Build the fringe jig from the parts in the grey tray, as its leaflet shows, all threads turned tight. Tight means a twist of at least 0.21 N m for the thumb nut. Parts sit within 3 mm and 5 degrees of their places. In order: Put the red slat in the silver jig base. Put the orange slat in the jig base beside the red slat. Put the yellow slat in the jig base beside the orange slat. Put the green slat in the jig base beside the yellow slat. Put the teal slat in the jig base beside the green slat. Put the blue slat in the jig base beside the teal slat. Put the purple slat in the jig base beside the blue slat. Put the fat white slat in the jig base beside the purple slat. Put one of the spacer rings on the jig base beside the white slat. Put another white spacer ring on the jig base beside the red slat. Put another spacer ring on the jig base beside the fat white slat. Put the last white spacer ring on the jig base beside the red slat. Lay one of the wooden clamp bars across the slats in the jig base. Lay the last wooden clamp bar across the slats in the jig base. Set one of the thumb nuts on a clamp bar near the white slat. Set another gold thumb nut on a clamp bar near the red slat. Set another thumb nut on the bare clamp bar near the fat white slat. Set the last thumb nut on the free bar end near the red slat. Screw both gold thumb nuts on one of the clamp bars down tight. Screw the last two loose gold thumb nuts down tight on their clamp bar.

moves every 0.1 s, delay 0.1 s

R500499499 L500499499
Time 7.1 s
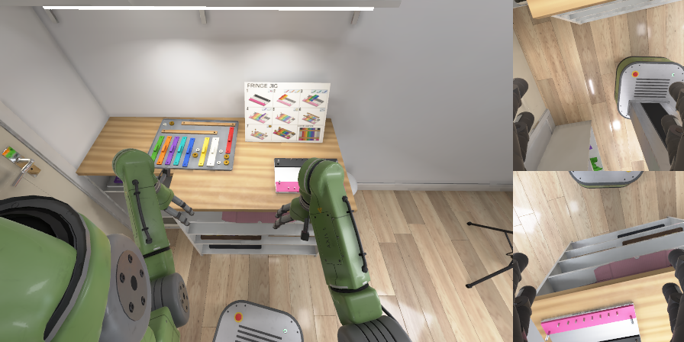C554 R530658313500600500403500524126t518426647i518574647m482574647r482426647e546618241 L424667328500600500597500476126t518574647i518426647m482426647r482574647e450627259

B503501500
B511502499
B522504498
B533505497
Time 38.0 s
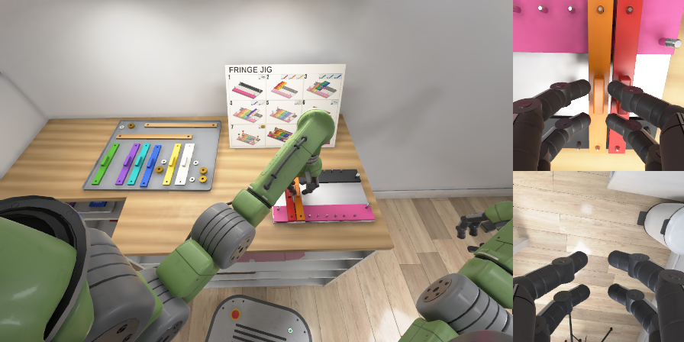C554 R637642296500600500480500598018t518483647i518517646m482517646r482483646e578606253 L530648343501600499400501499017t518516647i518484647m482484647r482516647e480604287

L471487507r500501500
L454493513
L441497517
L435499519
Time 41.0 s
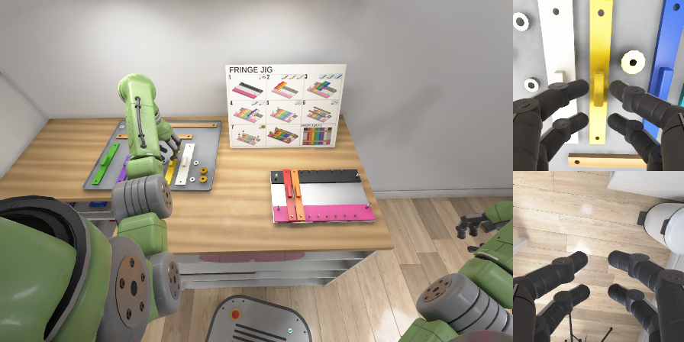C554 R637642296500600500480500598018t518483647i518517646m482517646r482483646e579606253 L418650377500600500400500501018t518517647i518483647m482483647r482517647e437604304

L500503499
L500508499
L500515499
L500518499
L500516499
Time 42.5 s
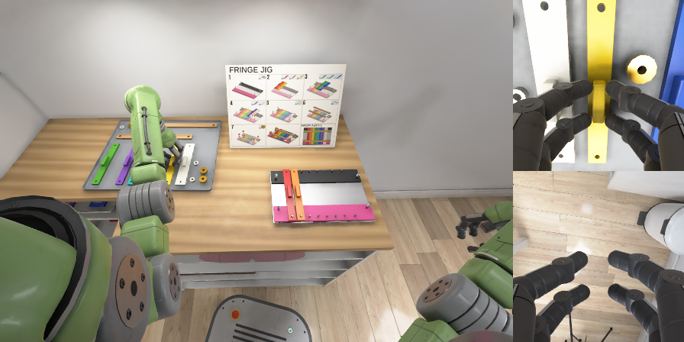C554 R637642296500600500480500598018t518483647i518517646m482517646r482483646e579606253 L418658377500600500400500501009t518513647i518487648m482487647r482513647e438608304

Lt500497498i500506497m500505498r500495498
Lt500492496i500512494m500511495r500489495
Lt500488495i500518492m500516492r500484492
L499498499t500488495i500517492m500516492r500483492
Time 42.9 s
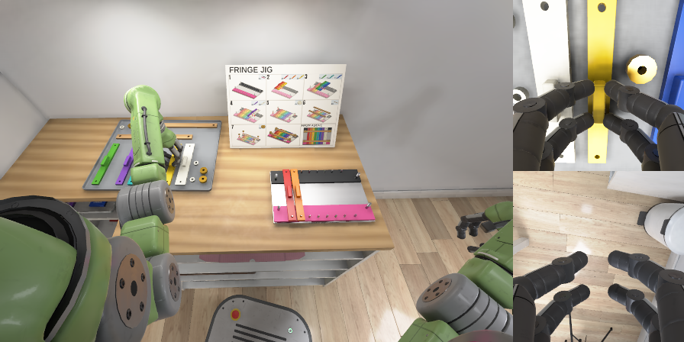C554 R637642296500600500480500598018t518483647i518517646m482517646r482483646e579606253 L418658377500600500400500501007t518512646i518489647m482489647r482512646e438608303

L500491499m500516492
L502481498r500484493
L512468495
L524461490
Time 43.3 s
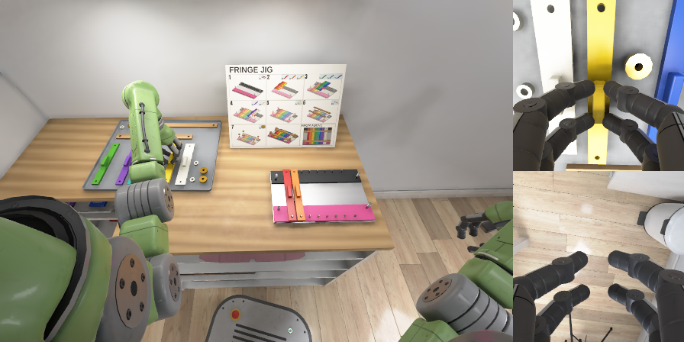C554 R637642296500600500480500598018t518483647i518517646m482517646r482483646e579606253 L421649376500600500400500501007t518512646i518489647m482489646r482512646e439605303

L541471484500499500500
L555487480e524498479
L561497478e525503477
L562499478e524503478
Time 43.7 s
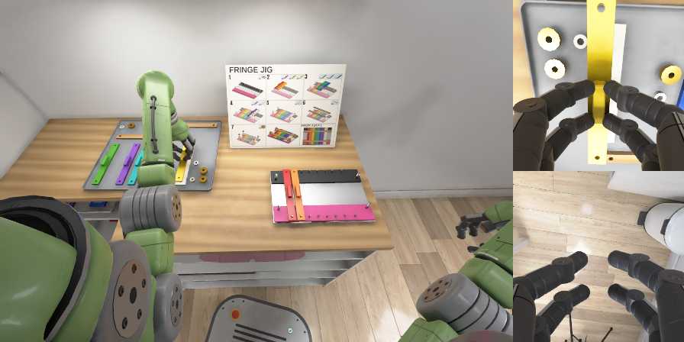C554 R637643296500600500480500598018t518483647i518517646m482517646r482483646e579606253 L443644368500600501400500500007t518512646i518489647m482489646r482512646e447603295

L561500477e522504480
L561501477499499500500e521507482
L562500477e520506485
Re501499501 L562500478e519506489
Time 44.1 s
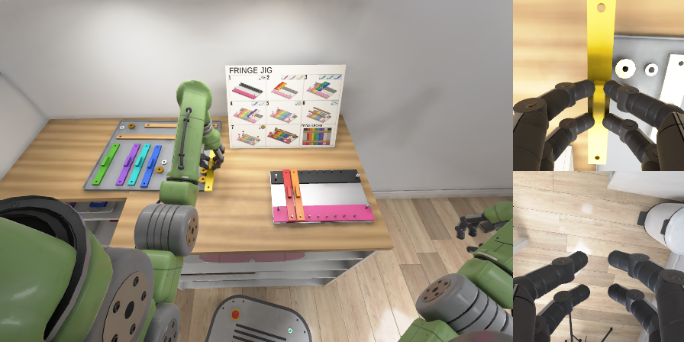C554 R637642296500600500480500598018t518483647i518517646m482517646r482483646e579606253 L468644359499600501400499499007t518512646i518489647m482489646r482512646e456605287

L562500478e518502489
L561500477e518502492
Re500499501 L561500477500499499500e519502494
L561500477e520500496
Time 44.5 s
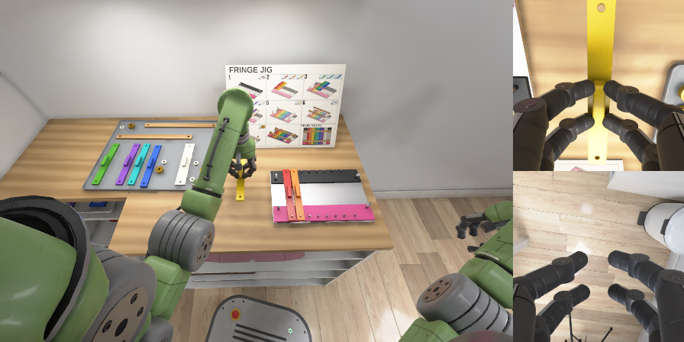C554 R637642296500600500480500598018t518483647i518517646m482517646r482483646e579605253 L493644350499600501400499498007t518512646i518489647m482489646r482512646e463606283

L561499478e521496498
L561500478e523495500
L561501477e525495502
L559502478499499499500e526495502
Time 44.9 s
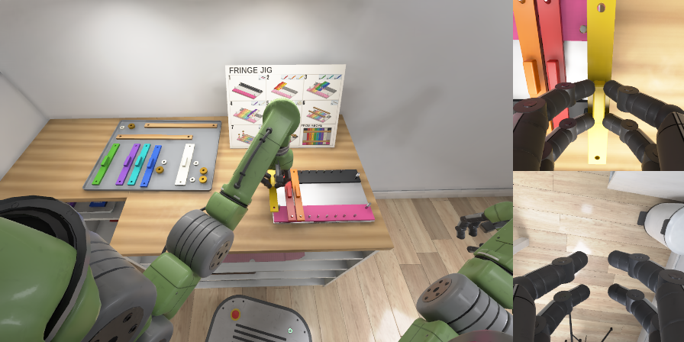C554 R637643296500600500480500598018t518483647i518517646m482517646r482483646e578605253 L516644342499600501400499498007t518512646i518489647m482489646r482512646e473605283

L554503480
L546503483
L533503487
L520502491
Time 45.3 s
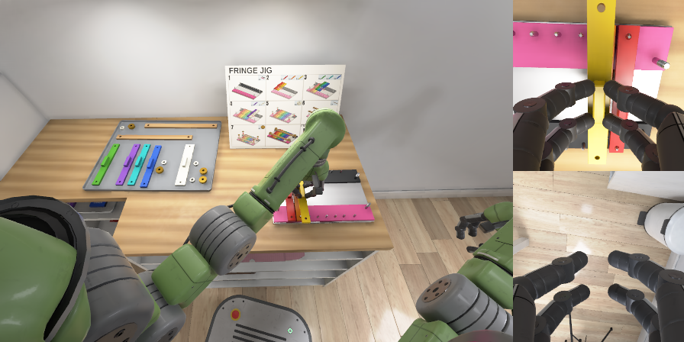C554 R637643296500600500480500598018t518483647i518517646m482517646r482483646e578606253 L535646335499600500400499497007t518512646i518489647m482489646r482512646e482603284

L508500496
L501499499
hold
hold
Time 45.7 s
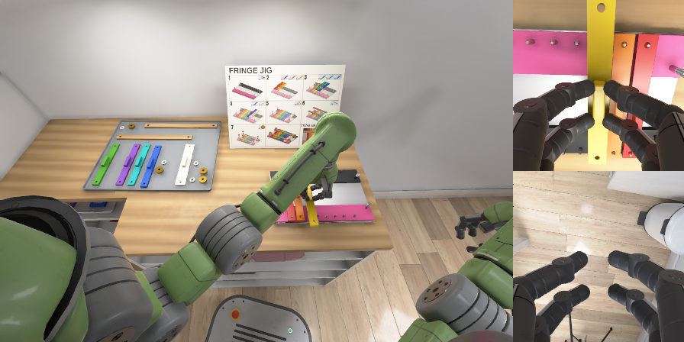C554 R637643296500600500480500598018t518483647i518517646m482517646r482483646e578606253 L537646335499600500400499497007t518512646i518489647m482489646r482512646e483603284

hold
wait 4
L498500502
L498501505
L498501511
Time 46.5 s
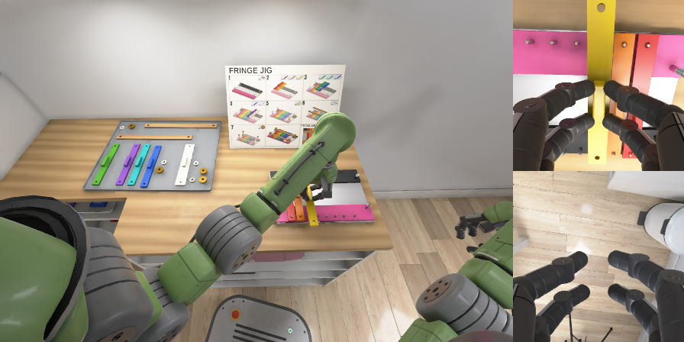C554 R637643296500600500480500598018t518483647i518517646m482517646r482483646e578606253 L537647336499600500400499497007t518512646i518489647m482489646r482512646e483603284

L498502515
L498506516
L499511513
L499513508
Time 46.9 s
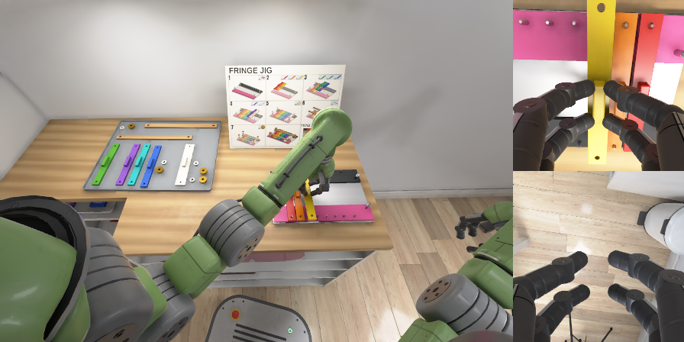C554 R637643296500600500480500598018t518483647i518517646m482517646r482483646e578606253 L537650342499600499400499497007t518512646i518489647m482489646r482512646e485604288

L499513502
L498510499
L499507499
hold
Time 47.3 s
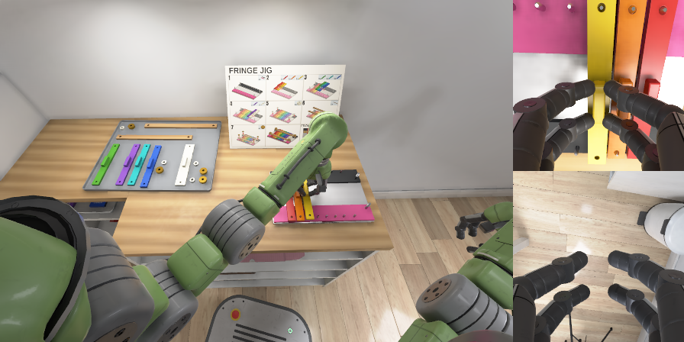C554 R637643296500600500480500598018t518483647i518517646m482517646r482483646e578606253 L537654343499600500400499497007t518512646i518489646m482489646r482512646e485607288

hold
hold
Lt500494498i500508497m500508497r500491497
L498498499t500499500i500501500m500501500r500499500
L498497499t500501500i500499500m500499500r500501500
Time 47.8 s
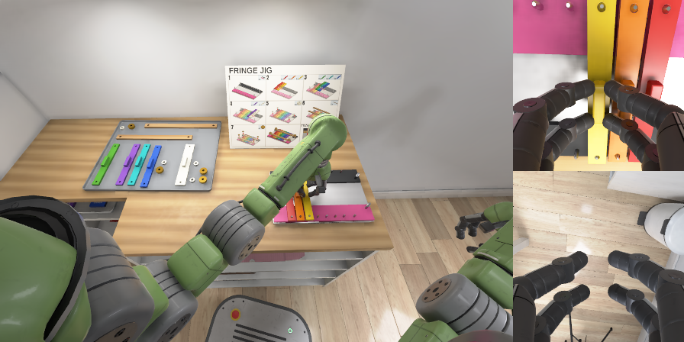C554 R637643296500600500480500598018t518483647i518517646m482517646r482483646e578606253 L537654343499600500400499497008t518512647i518488647m482488647r482512647e485607288

L499496499t500502500i500499500m500499500r500502500
L499494499500501500500t500502499i500498499m500498499r500502499
L499490499t500503499i500498499m500498499r500503499
L499484499t500503500i500496500m500496500r500503500
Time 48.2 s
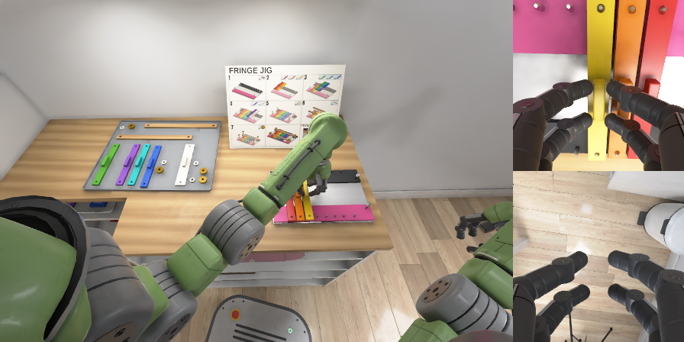C554 R637643296500600500480500598018t518483647i518517646m482517646r482483646e578606253 L537651343499600500400499498014t518516646i518486646m482486646r482515646e485605288

L497479500
L486481502
L472486505
L453493508i500499500m500499500
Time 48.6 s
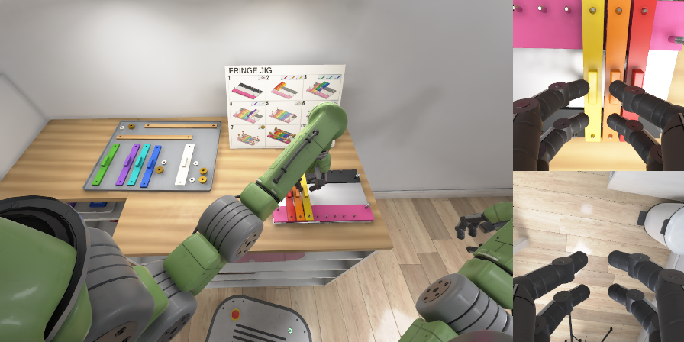C554 R637643296500600500480500598018t518483647i518517646m482517646r482483646e578606253 L532645344500600500400500498018t518517647i518483647m482483647r482517647e482602288

L440497510
L433499511e469508494
L433499512e472508495
L434500512e474507496
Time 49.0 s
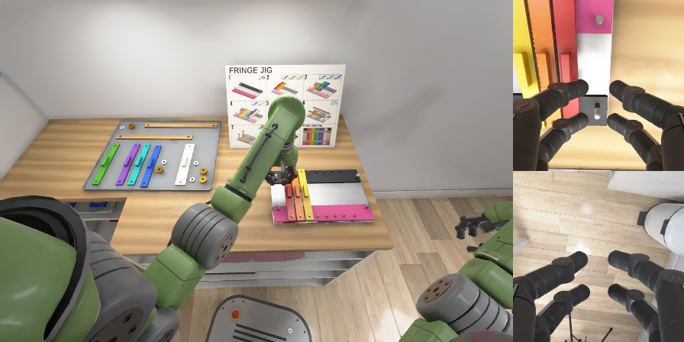C554 R637642296500600500480500598018t518483647i518517646m482517646r482483646e579605253 L503644349500600500400500498018t518517647i518483647m482483647r482517647e469604285

Re501499501 L434500512e476505497
L433500512
L433500512500501501500
L433500512
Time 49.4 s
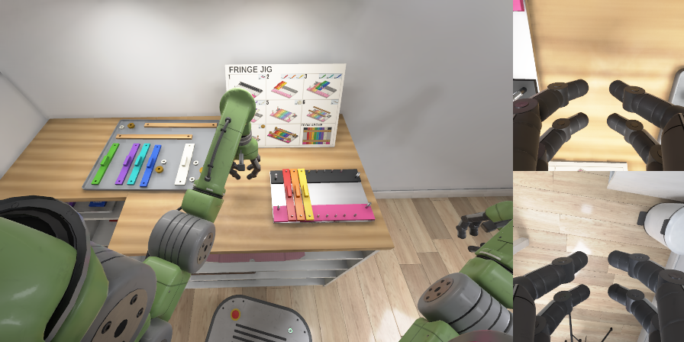C554 R637642296500600500480500598018t518483647i518517646m482517646r482483646e579605253 L476644354500600500400500499019t518517647i518483647m482483647r482517647e460606283

L433500512
L433500512
L434500512
L433500512
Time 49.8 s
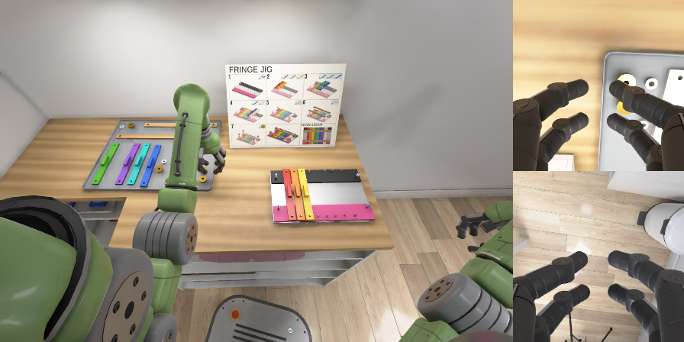C554 R637642296500600500480500598018t518483647i518517646m482517646r482483646e579605253 L452643359500600499400500499019t518517647i518483647m482483647r482517647e451606286

L433500512
L434500512501501500500e477495516
L434499512e475490517
L433499512e474487519
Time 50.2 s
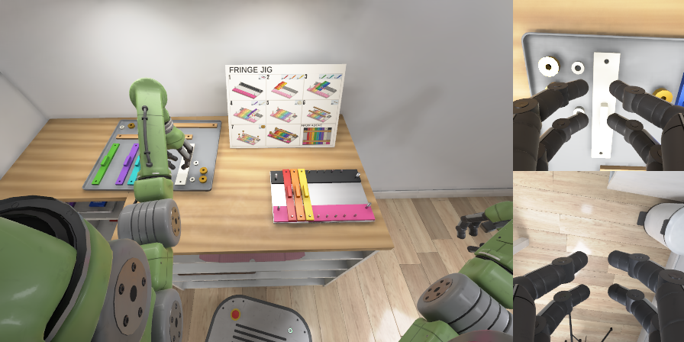C554 R637643296500600500480500598018t518483647i518517646m482517646r482483646e579605253 L422645364501600499400501500019t518517647i518483647m482483647r482517647e442605293

L433499512e472489521
L434499513e469491522
L434500513
L434499513
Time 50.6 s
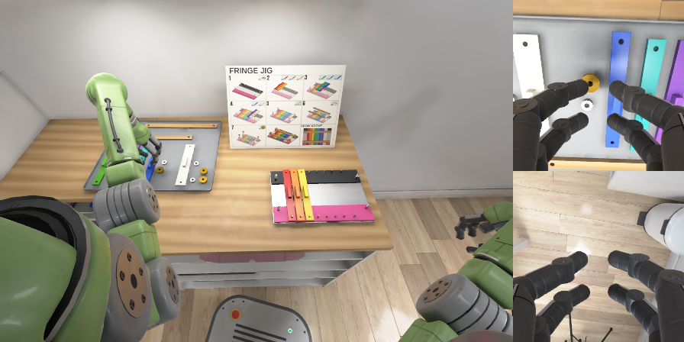C554 R637643296500600500480500598018t518483647i518517646m482517646r482483646e579605253 L398645369501600499400501500019t518517647i518483647m482483647r482517647e429600302

L434499512501501502500
L434502512
L435505512
L442508511
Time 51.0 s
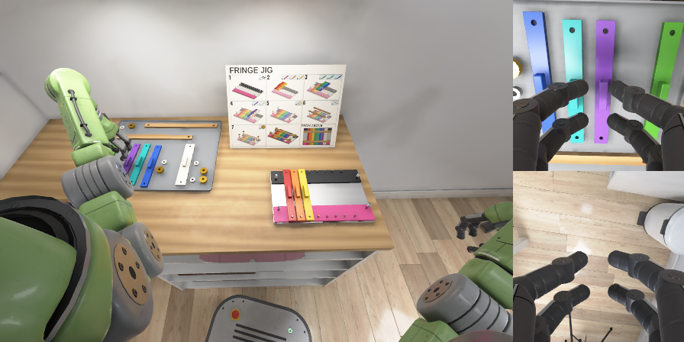C554 R637642296500600500480500598018t518483647i518517646m482517646r482483646e579605253 L371646374501600499400501501019t518517647i518483647m482483647r482517647e413594311

L451510510
L466509507
L479505504
L491502502
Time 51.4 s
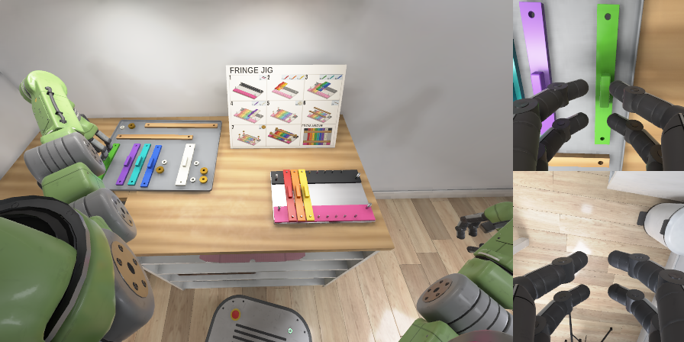C554 R638642296500600500480500598018t518483647i518517646m482517646r482483646e579605253 L355650377501600499400501501019t518517647i518483647m482483647r482517647e403585316

hold
hold
hold
hold
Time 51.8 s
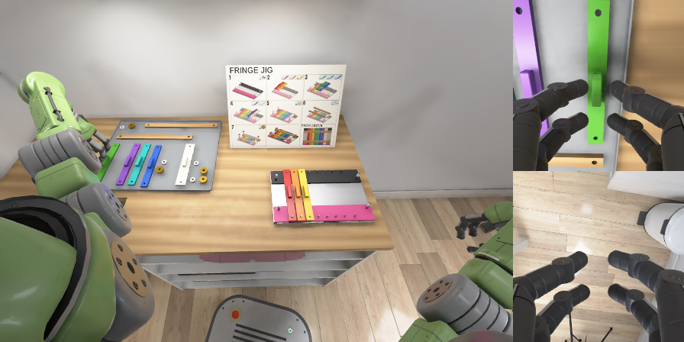C554 R637642296500600500480500598018t518483647i518517646m482517646r482483646e579605253 L354650377500600500400500501019t518517647i518483647m482483647r482517647e402585316

hold
hold
L502499499
hold
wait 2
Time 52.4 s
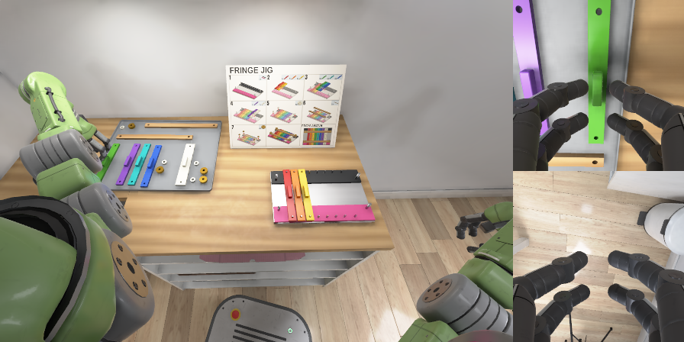C554 R637642296500600500480500598018t518483647i518517646m482517646r482483646e579605253 L355650378500600500400500501019t518517647i518483647m482483647r482517647e402585316

L502502498
L502507498
L502514499
L501518499
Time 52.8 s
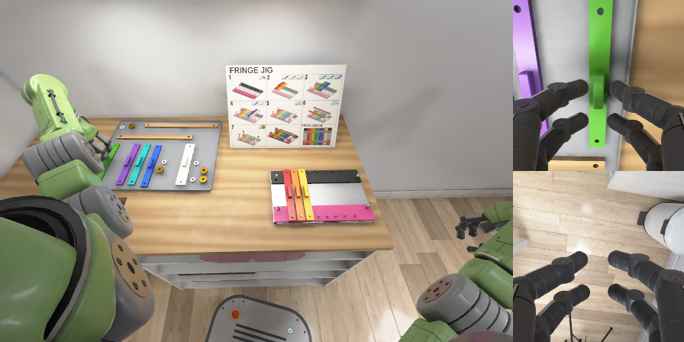C554 R637642296500600500480500598018t518483647i518517646m482517646r482483646e579605253 L355654377500600500400500501019t518517647i518483647m482483647r482517647e403587316

L501515499
L501509499
L501503499
hold
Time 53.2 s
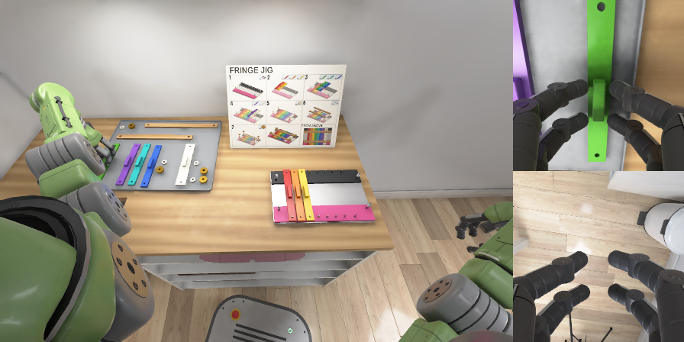C554 R637642296500600500480500598018t518483647i518517646m482517646r482483646e579605253 L355659378500600500400500501019t518517647i518483647m482483647r482517647e403588317

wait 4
L501499498
hold
hold
hold
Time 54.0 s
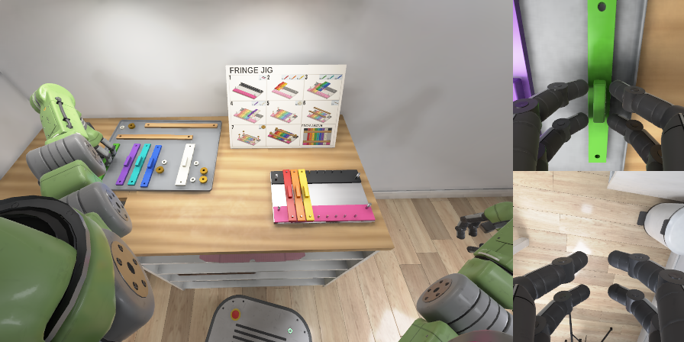C554 R637642296500600500480500598018t518483647i518517646m482517646r482483646e579605253 L355659377500600500400500501018t518517647i518483647m482483647r482517647e403588317

Lt500495500i500505500m500505500r500495500
hold
Lt500495500i500505500m500505500r500495500
Lt500495500i500506500m500505500r500495500
Lt500499500i500501500m500501500r500499500
Lt500496498i500507497m500507497r500493497
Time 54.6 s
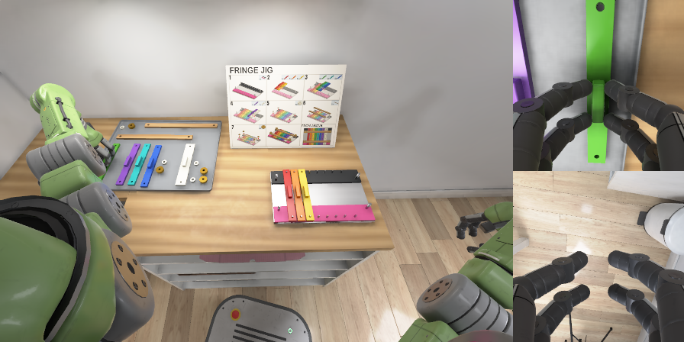C554 R637642296500600500480500598018t518483647i518517646m482517646r482483646e579605253 L355658377500600500400500501010t518512647i518487648m482487647r482513647e403588317

Lt500491496i500514494m500513494r500487494
Lt500488495i500518492m500517492r500483492
L500494498t500489495
L500485498i500516493
L508473497e505505498
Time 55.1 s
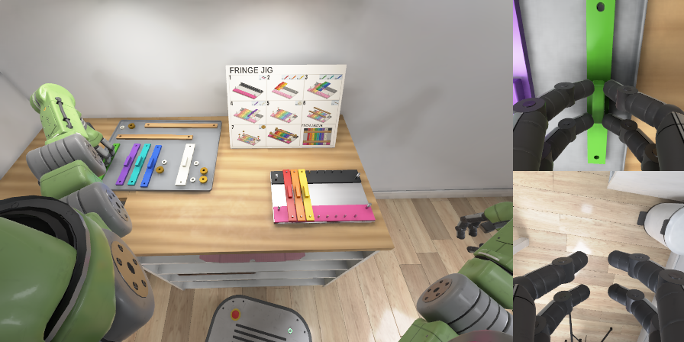C554 R637642296500600500480500598018t518483647i518517646m482517646r482483646e579605253 L355656377500600500400500501007t518511646i518488647m482488646r482511646e403588316

L522461494
L540465490
L557479486500500499500
L567493484
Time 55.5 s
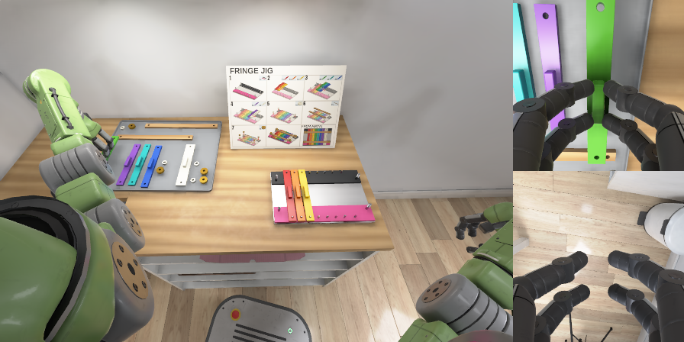C554 R638643296500600500480500598018t518483647i518517646m482517646r482483646e579606253 L366645375499600501400499501007t518511646i518488647m482488646r482511646e413596311

L569499484499499499500
L569500484
L569500484
L569500484
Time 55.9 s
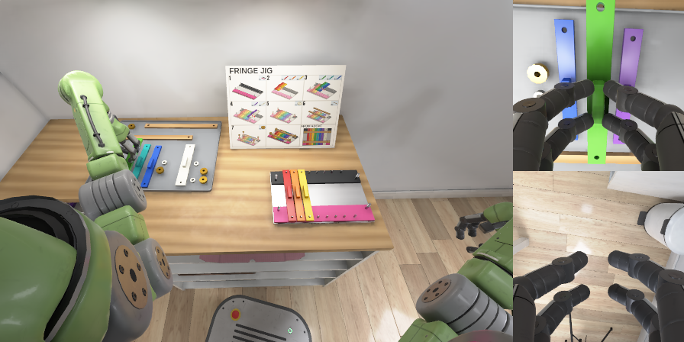C554 R637643296500600500480500598018t518483647i518517646m482517646r482483646e579606253 L394644369499600501400499500007t518511646i518488647m482488646r482511646e429603300

L569500485
L569500485
L569500485
L569500485e526504480
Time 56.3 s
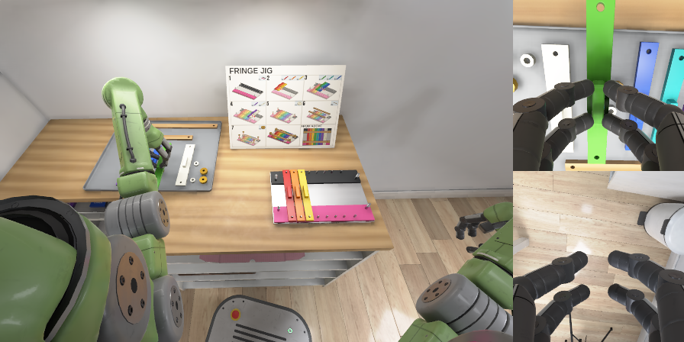C554 R637643296500600500480500598018t518483647i518517646m482517646r482483646e579606253 L422644363499600501400499500007t518511646i518488647m482488646r482511646e443604290

L569500485
L569500485499499499500
L569499485
L569500484
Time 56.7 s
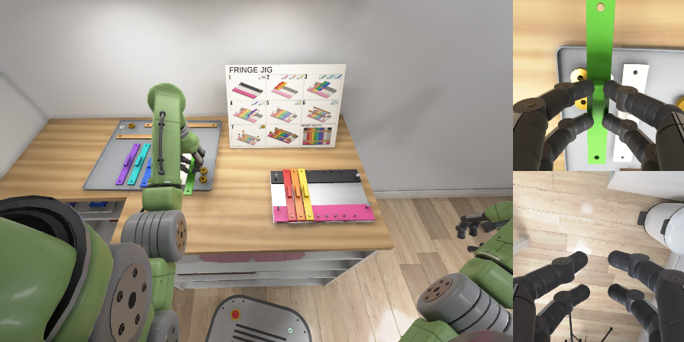C554 R637642296500600500480500598018t518483647i518517646m482517646r482483646e579605253 L453644356499600500400499499007t518511646i518488647m482488646r482511646e452605283

L569500484
L570500483
L569500483
L569500483
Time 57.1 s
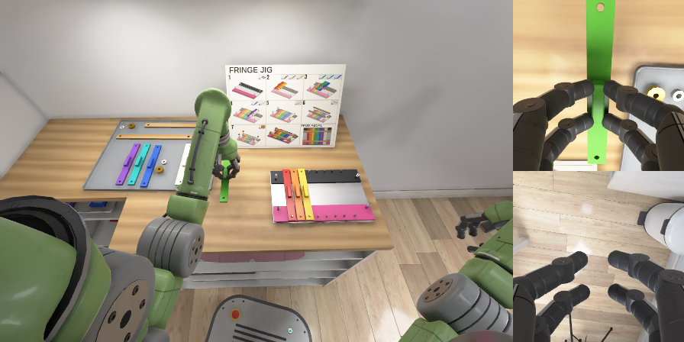C554 R637642296500600500480500598018t518483647i518517646m482517646r482483646e579605253 L478644351499600500400499499007t518511646i518488647m482488646r482511646e460606280

L569500483500499498500
L569500482
L568499482
L568500482
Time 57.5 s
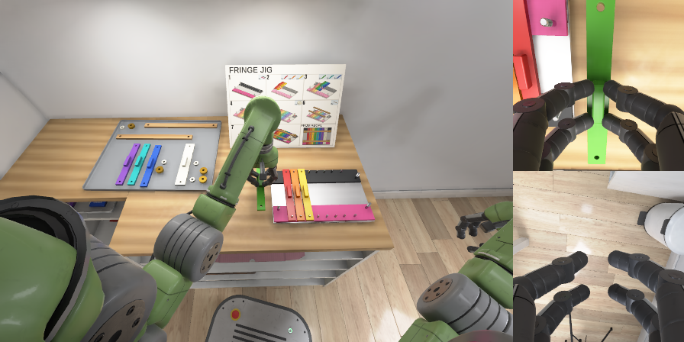C554 R637642296500600500480500598018t518483647i518517646m482517646r482483646e578605253 L506644344500600500400500498007t518511646i518488647m482488646r482511646e469603281

L568501482
L564502483
L557503485
L545503488
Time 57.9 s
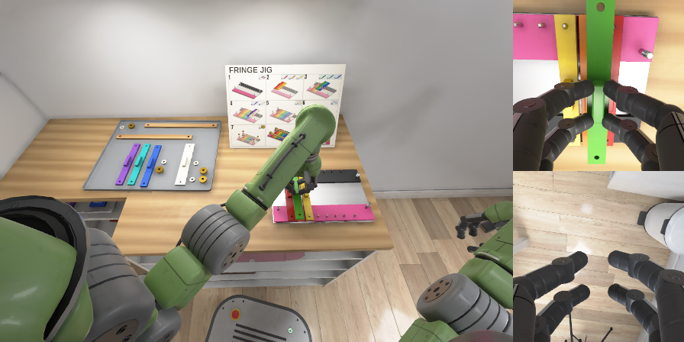C554 R637642296500600500480500598018t518483647i518517646m482517646r482483646e578605253 L533645337499600500400499498007t518511646i518488647m482488646r482511646e482600284

L530502491
L516501494500499499500
hold
hold
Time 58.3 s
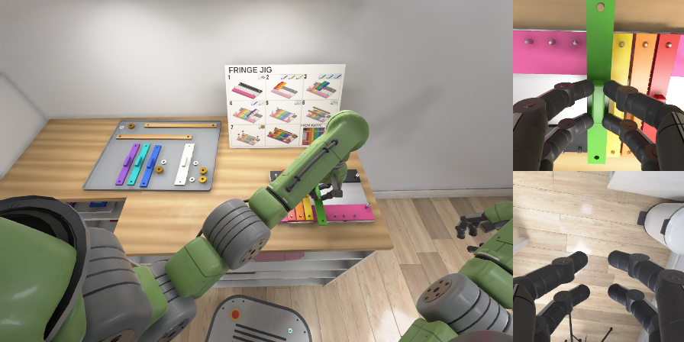C554 R637642296500600500480500598018t518483647i518517646m482517646r482483646e578605253 L544646334500600500400500497007t518511646i518488647m482488646r482511646e487599285

hold
hold
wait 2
L498500500
hold
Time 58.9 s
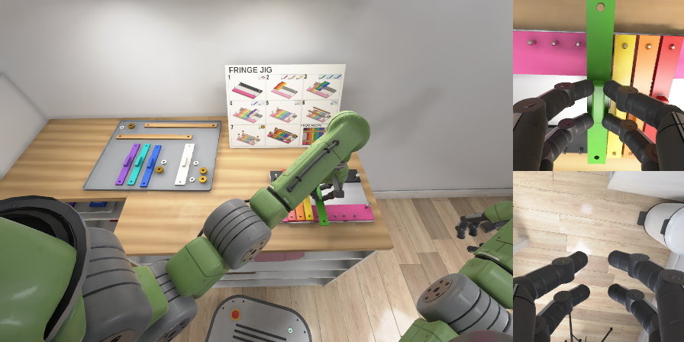C554 R637642296500600500480500598018t518483647i518517646m482517646r482483646e578605253 L544646334500600500400500497007t518511646i518488647m482488646r482511646e487599285

hold
hold
L498500502
L498500505
L498501511
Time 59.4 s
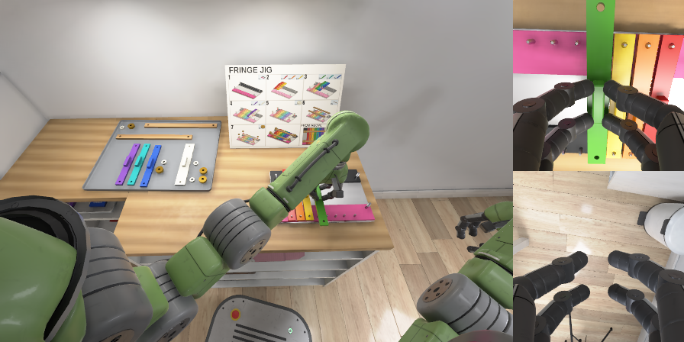C554 R637642296500600500480500598018t518483647i518517646m482517646r482483646e578605253 L544646335500600500400500497007t518511646i518488647m482488646r482511646e487599286

L498503516500501500500
L497507516
L498511513
L498513507
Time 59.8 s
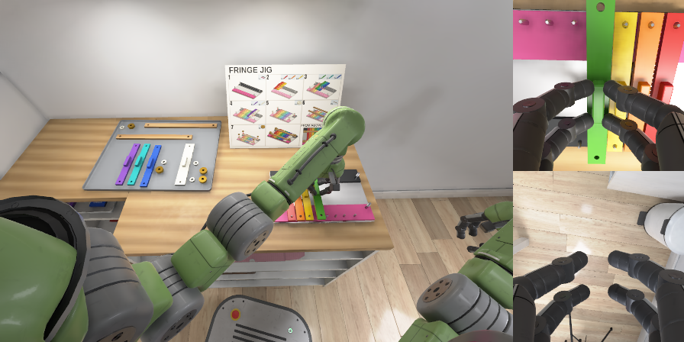C554 R637642296500600500480500598018t518483647i518517646m482517646r482483646e578605253 L544648341500600499400500498007t518511646i518488647m482488646r482511646e489600289

L499513502t500489495i500517492m500515494r500485493
L499510499
L499506499
hold
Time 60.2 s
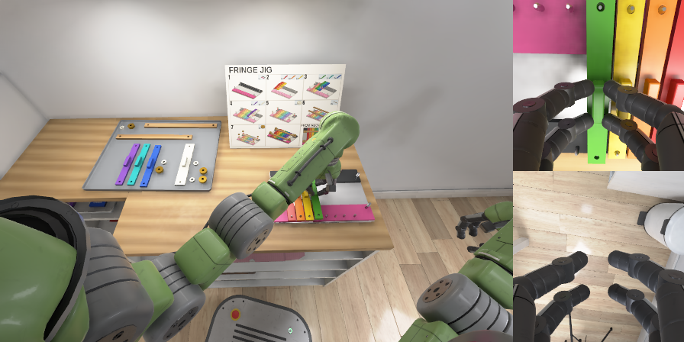C554 R637642296500600500480500598018t518483647i518517646m482517646r482483646e578605253 L544654343500600500400500498007t518511646i518488646m482488646r482511646e489603290

hold
hold
Lt500494497i500509496m500508497r500492497
Lt500499500i500501500m500501500r500499500
L499498499t500501500i500499500m500499500r500501500
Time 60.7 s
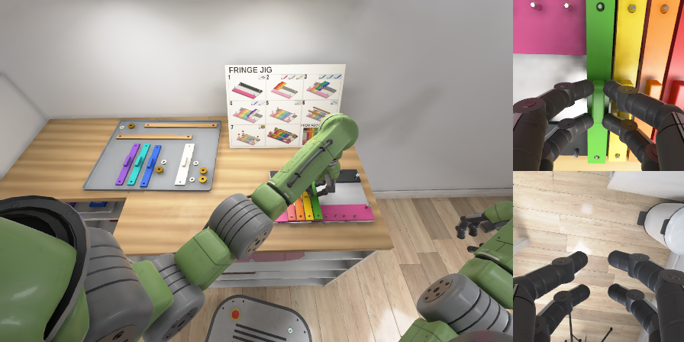C554 R637642296500600500480500598018t518483647i518517646m482517646r482483646e578605253 L544654343500600500400500498008t518512646i518488647m482488647r482512646e489603290

L499496499t500502500i500499500m500498500r500501500
L499493499t500502499i500498499m500498499r500502499
L499490499t500503500i500498500m500498500r500503500
L498484499t500503500i500496500m500497500r500504500
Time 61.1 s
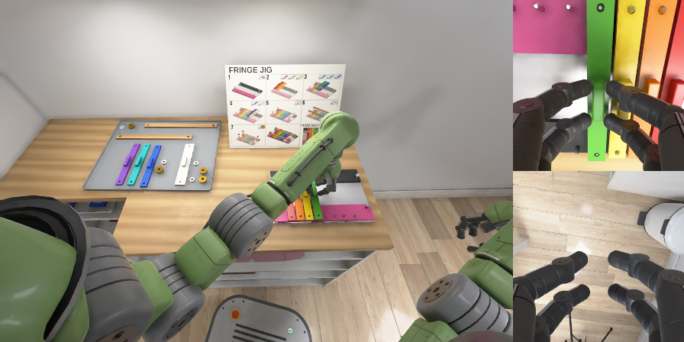C554 R637642296500600500480500598018t518483647i518517646m482517646r482483646e578605253 L544652343500600500400500498013t518514646i518486646m482485646r482514646e489601290

L496479500t500503500i500497500
L486480503t500502500
L471487505m500499500
L453493509
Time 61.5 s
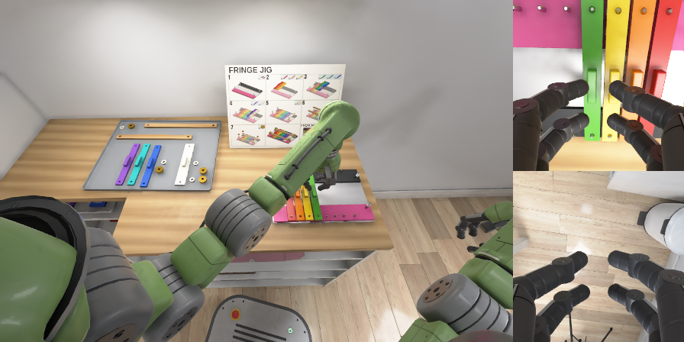C554 R637643296500600500480500598018t518483647i518517646m482517646r482483646e578605253 L538645344500600500400500498018t518517646i518483647m482483647r482517647e485598289

L439497512
L432499514
L432500514
L432500514500501501500
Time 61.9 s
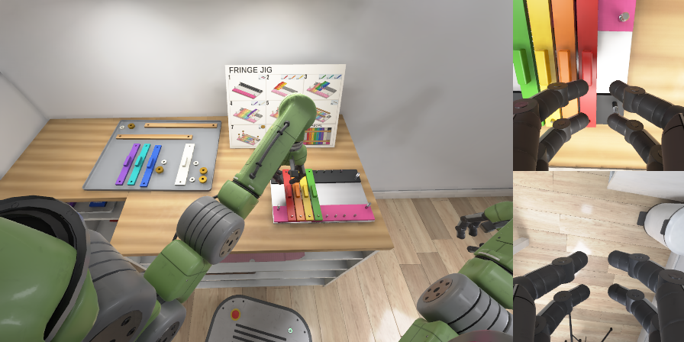C554 R637642296500600500480500598018t518483647i518517646m482517646r482483646e579605253 L509644350501600500400501498018t518517646i518483646m482483647r482517647e472601286

L433500514
L432500514
L432500514
L432501513
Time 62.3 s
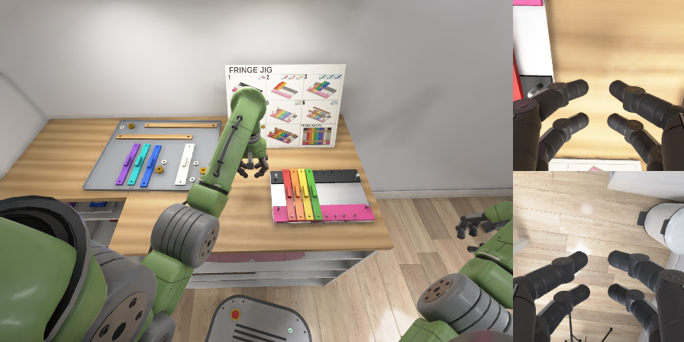C554 R637642296500600500480500598018t518483647i518517646m482517646r482483646e578605253 L485644356501600500400501499018t518517646i518483646m482483647r482517647e461602285

L432500514
L432500514500501501500
L433499514
L433499514
